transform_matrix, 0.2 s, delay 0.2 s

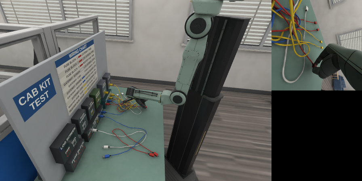R 108 -323 34, -41 33 -85, -63 -78 0, 0, tips 19 43 148, 22 71 151, 8 53 77, -13 49 69. Base. Camera 738 468 816, -47 -70 -53, -84 54 4
matrix: 0.659 -0.628 -0.414 0.108 -0.533 -0.778 0.333 -0.323 -0.531 0.001 -0.848 0.034; gripper: 0.000; thumb: 0.019 0.043 0.148; index: 0.022 0.071 0.151; middle: 0.008 0.053 0.077; ring: -0.013 0.049 0.069
base: 0.000 0.000 0.000

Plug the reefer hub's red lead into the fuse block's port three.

matrix: 0.756 -0.438 -0.485 0.107 -0.370 -0.899 0.235 -0.327 -0.539 0.002 -0.842 0.061; thumb: 0.024 0.073 0.136; index: 0.028 0.037 0.136; middle: 0.008 0.054 0.075; ring: -0.013 0.052 0.067
